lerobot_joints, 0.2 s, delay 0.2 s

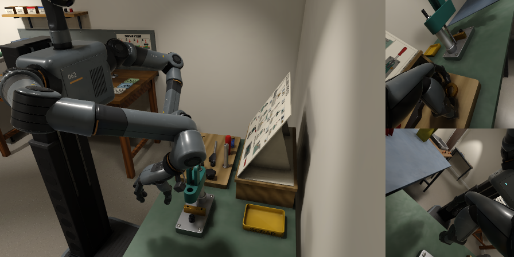R joints 87 55 -96 86 128 -101 -150, 498 -219 171, -9 12 -99, -98 -18 7, 56, tips 17 11 123, 27 83 125, 6 83 125, -13 40 67. L joints 41 64 -86 118 10 -40 69, 469 108 22, 1 0 -100, -87 50 -1, 21, tips 17 -20 108, 26 -71 109, 6 -44 75, -13 -40 66. Torso joints 709. Base. Camera 866 -736 742, -36 80 -48, 92 39 -4
{"right_j1.pos": 86.8, "right_j2.pos": 54.8, "right_j3.pos": -95.8, "right_j4.pos": 85.7, "right_j5.pos": 128.2, "right_j6.pos": -100.6, "right_j7.pos": -149.6, "right_grip.pos": 58, "right_thumb_x.pos": 16.7, "right_thumb_y.pos": 10.5, "right_thumb_z.pos": 123.5, "right_index_x.pos": 26.8, "right_index_y.pos": 82.5, "right_index_z.pos": 124.8, "right_middle_x.pos": 5.6, "right_middle_y.pos": 82.9, "right_middle_z.pos": 124.7, "right_ring_x.pos": -13.1, "right_ring_y.pos": 40.3, "right_ring_z.pos": 66.6, "left_j1.pos": 41.2, "left_j2.pos": 64.2, "left_j3.pos": -86.0, "left_j4.pos": 118.4, "left_j5.pos": 10.0, "left_j6.pos": -40.3, "left_j7.pos": 69.4, "left_grip.pos": 21, "left_thumb_x.pos": 17.0, "left_thumb_y.pos": -20.3, "left_thumb_z.pos": 107.8, "left_index_x.pos": 26.2, "left_index_y.pos": -71.2, "left_index_z.pos": 109.3, "left_middle_x.pos": 5.6, "left_middle_y.pos": -43.6, "left_middle_z.pos": 75.1, "left_ring_x.pos": -13.1, "left_ring_y.pos": -40.3, "left_ring_z.pos": 66.4, "t1.pos": 708.8, "forward.pos": 0.0, "left.pos": 0.0, "turn_left.pos": 0.0}

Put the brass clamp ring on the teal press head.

{"right_j1.pos": 86.8, "right_j2.pos": 54.8, "right_j3.pos": -95.8, "right_j4.pos": 85.7, "right_j5.pos": 128.2, "right_j6.pos": -100.6, "right_j7.pos": -149.6, "right_grip.pos": 59, "right_thumb_x.pos": 16.8, "right_thumb_y.pos": 10.2, "right_thumb_z.pos": 123.5, "right_index_x.pos": 26.5, "right_index_y.pos": 82.8, "right_index_z.pos": 124.8, "right_middle_x.pos": 5.6, "right_middle_y.pos": 83.4, "right_middle_z.pos": 124.7, "right_ring_x.pos": -13.2, "right_ring_y.pos": 40.3, "right_ring_z.pos": 66.7, "left_j1.pos": 41.2, "left_j2.pos": 64.2, "left_j3.pos": -86.1, "left_j4.pos": 118.4, "left_j5.pos": 10.1, "left_j6.pos": -40.4, "left_j7.pos": 69.4, "left_grip.pos": 5, "left_thumb_x.pos": 18.0, "left_thumb_y.pos": -25.1, "left_thumb_z.pos": 106.7, "left_index_x.pos": 26.1, "left_index_y.pos": -65.5, "left_index_z.pos": 107.0, "left_middle_x.pos": 5.6, "left_middle_y.pos": -43.6, "left_middle_z.pos": 72.1, "left_ring_x.pos": -13.1, "left_ring_y.pos": -40.3, "left_ring_z.pos": 63.4, "t1.pos": 708.7, "forward.pos": 0.0, "left.pos": 0.0, "turn_left.pos": 0.0}
